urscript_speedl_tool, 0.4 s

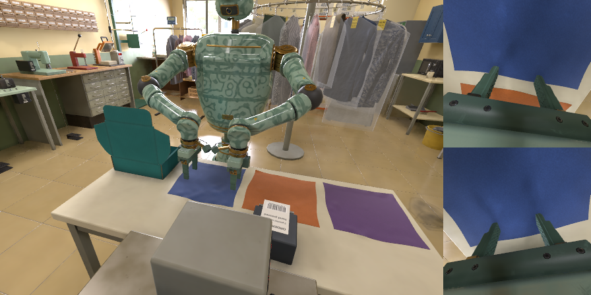R -116 482 725, -1 100 1, -33 0 -94, 65. L 67 481 661, -1 100 0, 32 0 95, 65. Base. Camera 1328, 1 45 89, 100 -2 0

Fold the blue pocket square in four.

speedl(in_tool([-0.006, 0.002, 0.036, -0.01, 0.01, -0.02]), a=5) # right
rq_move(104) # right
speedl(in_tool([0.006, -0.002, 0.037, 0.00, 0.00, 0.00]), a=5) # left
rq_move(104) # left
set_base([0.000, 0.000, 0.000])
